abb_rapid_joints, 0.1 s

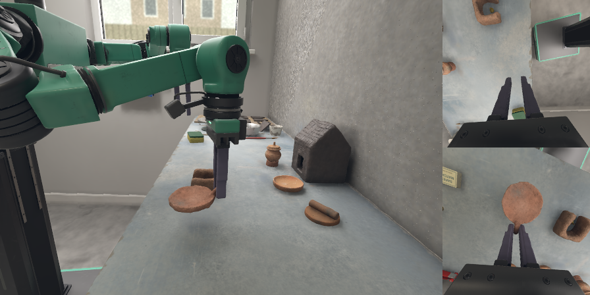R joints 47 50 -39 96 65 -106 23, 496 -314 83, 0 0 -100, -12 99 0, 11. L joints 95 41 -85 121 95 -93 163, 421 67 172, 5 -4 -100, -99 12 -5, 21. Torso joints 728. Camera 441 -699 284, 13 95 -29, 99 -13 3
T_ROB_R: MoveAbsJ [47.0,50.4,-39.5,95.6,64.7,-105.6,23.0], vmax, fine, tool0;
T_ROB_R: g_MoveTo 10.9;
T_ROB_L: MoveAbsJ [94.5,41.1,-84.6,120.9,94.7,-92.7,163.3], vmax, fine, tool0;
T_ROB_L: g_MoveTo 20.7;
Set_torso [727.6];

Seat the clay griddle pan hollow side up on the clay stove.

T_ROB_R: MoveAbsJ [52.4,46.0,-45.4,95.4,65.4,-106.3,28.9], vmax, fine, tool0;
T_ROB_R: g_MoveTo 0.4;
T_ROB_L: MoveAbsJ [94.4,41.1,-84.7,120.8,94.6,-92.6,163.2], vmax, fine, tool0;
